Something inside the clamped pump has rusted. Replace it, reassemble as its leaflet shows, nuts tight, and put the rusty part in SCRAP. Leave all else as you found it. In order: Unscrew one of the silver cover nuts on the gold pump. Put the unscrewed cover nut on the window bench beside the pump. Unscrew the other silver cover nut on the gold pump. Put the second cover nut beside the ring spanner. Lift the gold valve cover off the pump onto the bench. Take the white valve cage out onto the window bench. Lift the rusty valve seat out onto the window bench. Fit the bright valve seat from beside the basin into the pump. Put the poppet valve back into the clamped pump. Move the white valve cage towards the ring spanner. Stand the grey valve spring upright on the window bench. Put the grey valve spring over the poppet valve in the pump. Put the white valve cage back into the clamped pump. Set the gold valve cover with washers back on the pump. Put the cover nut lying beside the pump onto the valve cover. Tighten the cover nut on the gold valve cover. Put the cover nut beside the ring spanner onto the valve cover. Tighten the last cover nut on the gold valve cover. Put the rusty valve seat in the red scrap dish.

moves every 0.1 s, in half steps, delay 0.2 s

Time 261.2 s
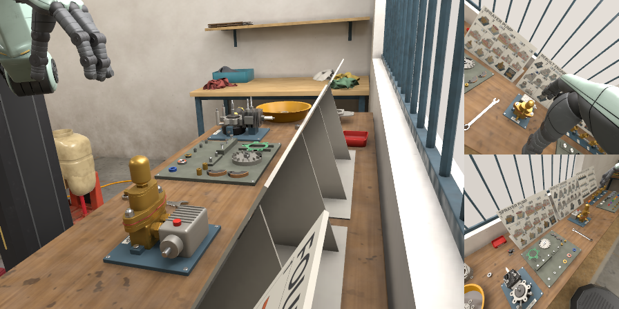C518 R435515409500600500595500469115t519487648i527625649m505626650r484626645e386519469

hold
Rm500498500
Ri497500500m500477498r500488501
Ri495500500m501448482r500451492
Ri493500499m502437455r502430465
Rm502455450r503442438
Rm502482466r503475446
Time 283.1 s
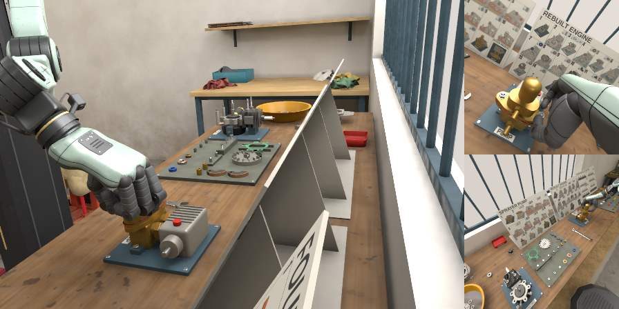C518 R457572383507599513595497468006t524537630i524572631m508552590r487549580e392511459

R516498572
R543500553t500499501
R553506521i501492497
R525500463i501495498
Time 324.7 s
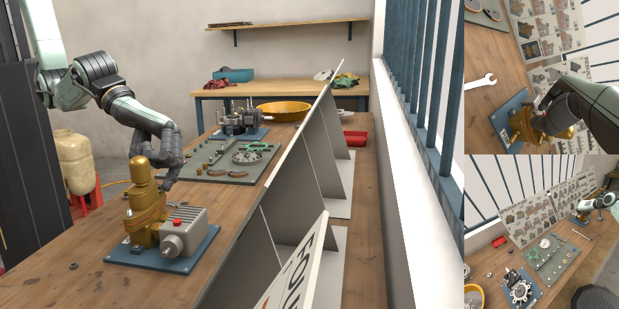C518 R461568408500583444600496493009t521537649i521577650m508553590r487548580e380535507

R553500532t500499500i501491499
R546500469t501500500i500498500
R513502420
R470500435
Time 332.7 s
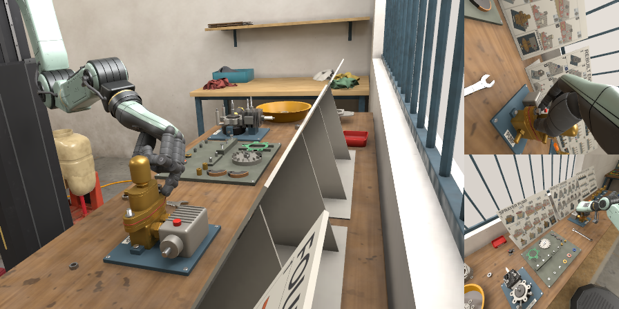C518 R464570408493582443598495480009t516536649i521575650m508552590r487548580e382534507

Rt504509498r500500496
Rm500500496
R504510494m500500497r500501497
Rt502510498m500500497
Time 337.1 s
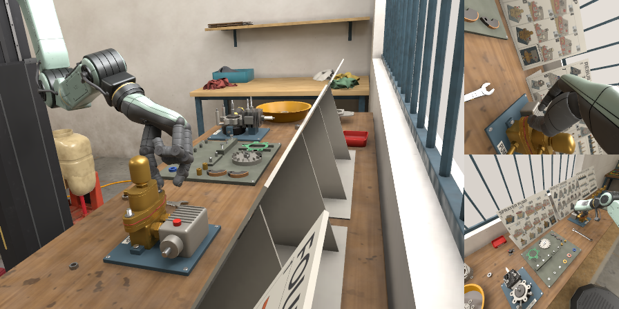C518 R467567411500584445600496494001t536543646i521575650m508553590r487548580e383534504

R495510559t490497500
R533500560t496500500i501495499
R555496522t499500500i501494499
R539498459i500498500
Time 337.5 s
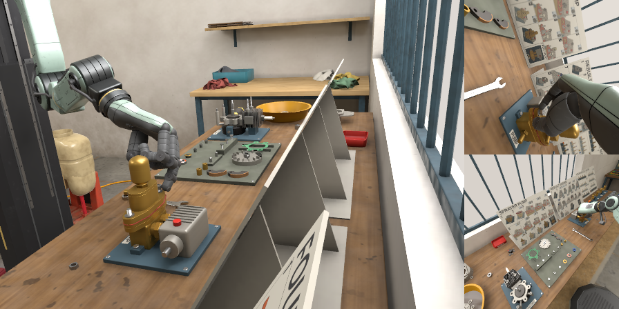C518 R464569416501583444600495494009t518537649i521576650m508553590r487548580e379535511

R505504421t501500500i499500500
R461506436i500501500
R437518466t490501500
R455520513t480493502
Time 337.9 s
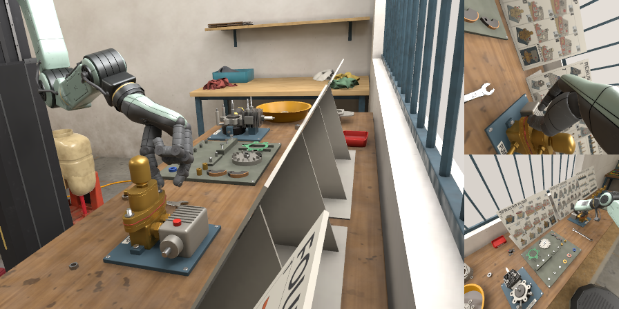C518 R467567411500584445600496494001t536543646i521575650m508553590r487548580e383534504

R495510559
R533502560t497499500i500495499
R555496522t502500500i501494499
R539498459i500498500
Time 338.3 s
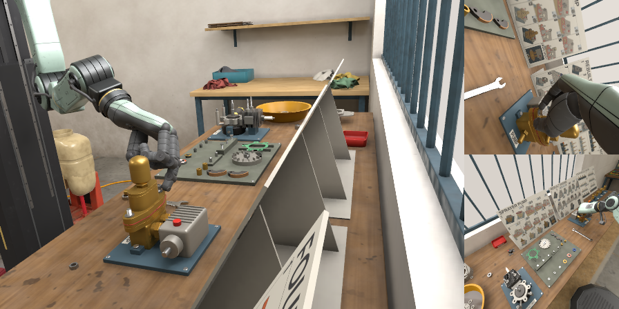C518 R464569416501583444600495494009t517537648i521577650m508553590r487548580e379535511

R506504419i500500501
R468506436i500501500
R451518458t490501501
R466518477t484494504
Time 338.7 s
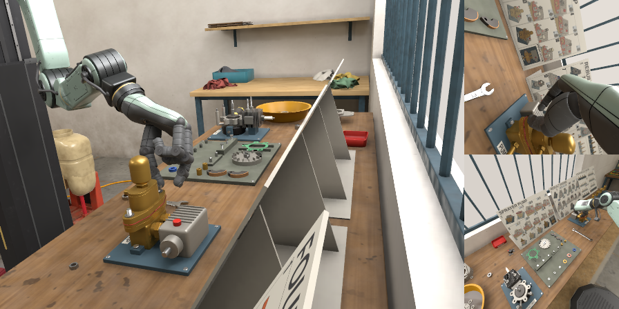C518 R467567410500584445600496494002t536542646i521575651m508553590r487548580e384533504

R491516493t481488505
R505506517t490497500
R507502527498502501500t493500499
R508500518500516500500t496501499
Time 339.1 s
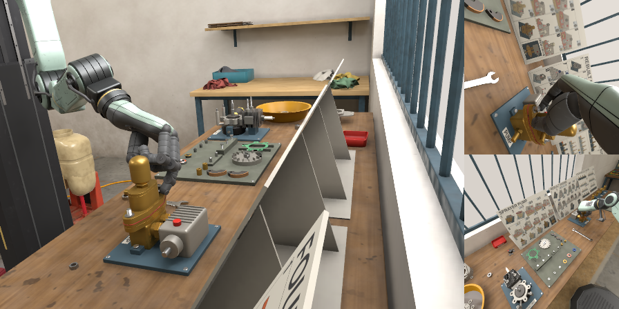C518 R464569409501583444600495494010t518535649i521575650m508553590r487548580e381534506

R510498502500526500500t502501500
R507500497499518498500t504501500
Rt504501500
hold
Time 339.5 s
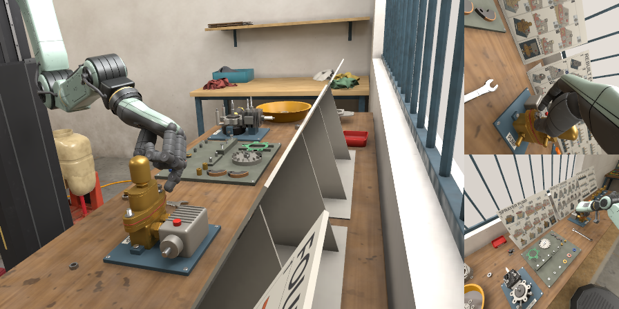C518 R465569411494583445598495481008t517536649i521575650m508553590r487548580e382535508

R498498501
Rt501502500i500499500
R497498499499502503500t500505500i500496500
R496496502t500505500
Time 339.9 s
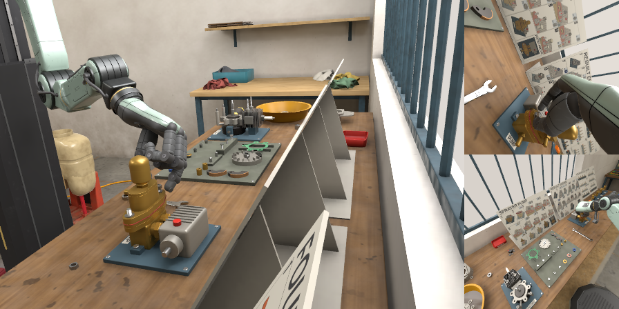C518 R465569411494583444598495481007t519537649i521575650m508553590r487548580e382535508

R497496503501502502500t500505500i500496500
Rt500499500i500496500
Rt500501499i500498499
Rt501506498i501494498m500500498r500500498
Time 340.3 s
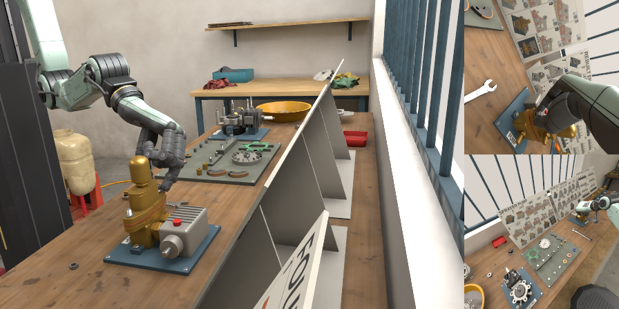C518 R464568412492583445598496480001t519541649i521572651m508553590r487548580e382535508

Rt501512497i502490497m500499496r500500496
Rt501512496i502488496
R498498501500492500500m500500496r500500496
R498496501500484500500t501511497i502488496m500500496r500500497
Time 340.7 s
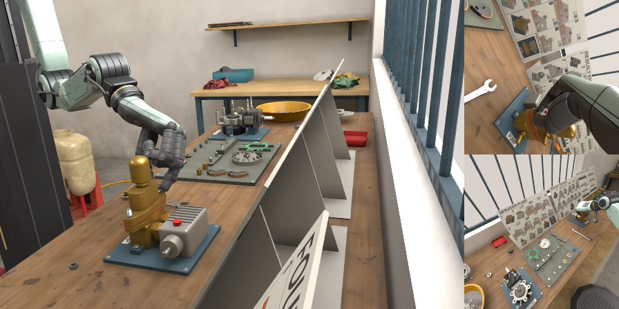C518 R464568411492583445598496480000t520543648i522571650m508552587r487548576e382535508

R498494501500482500500m500500496r500500497
R498494501500482500500m500500496r500501497
R498494501500486500500
R498496501499490498500m500500496r500501497
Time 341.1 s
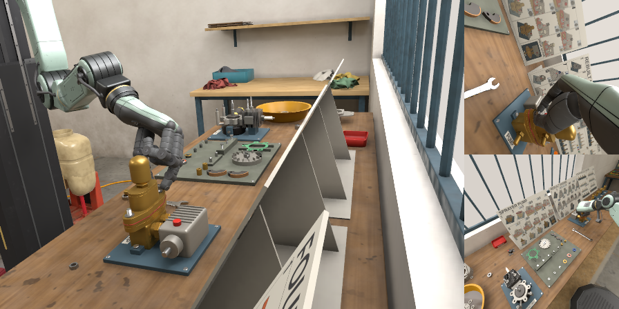C518 R464568411498583444600497492000t521543648i522571650m508552582r487549572e381535507

R498496501
Rt499510497i501490497m500501497r500501497
Rt500502499i500498499r500502498
R499506498501500502500t501503499i500497499m500501500r500501500
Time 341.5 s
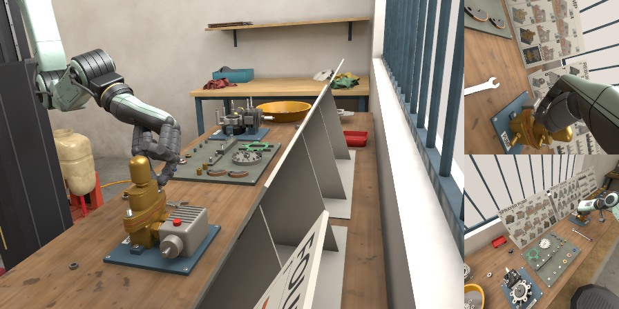C518 R464566412502582443600495497000t520549647i523564648m508553578r487550569e381535507

Rt501504499i501496499
R500504500t501505499i501495499
Rt501506498i501494498r500500499
Rt501507498i501493498m500500499
R497504499
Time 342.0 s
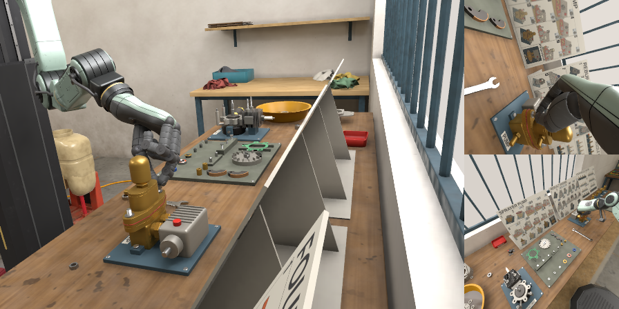C518 R464566412502582443600496497000t520549647i523564648m508554577r487551568e381534507

R498502501t500496502i499505502m500499512r500497512
R498498501t500499502i499502502
R500490500t500501501i500500501
R500482500t500503500i500496500
R501482506t500503499
